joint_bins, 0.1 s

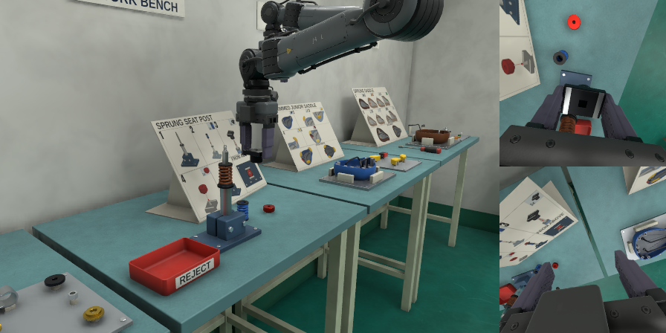R joints 31 -11 -18 69 1 -101 21, 571 -40 378, 0 0 -100, 0 -100 0, 94. L joints -22 0 1 104 -3 -83 103, 298 254 202, 0 1 -100, -98 -20 0, 56. Torso joints 772. Base. Camera -397 822 376, 76 -60 -23, -62 -79 0

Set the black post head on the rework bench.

128 128 128 128 128 128 128 255 131 131 119 114 132 140 133 114 128 128 128 128
